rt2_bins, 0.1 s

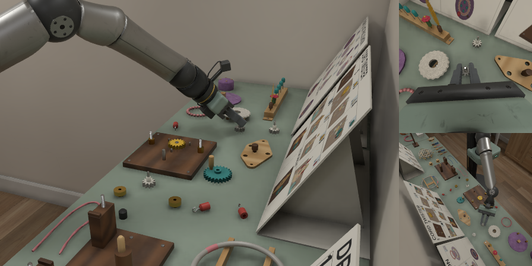R 665 -506 811, 45 -59 -67, -79 -61 0, 16. Camera -370 -765 1260, 85 31 -42, 34 -94 0

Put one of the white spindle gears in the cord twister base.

0 128 128 128 128 128 128 218
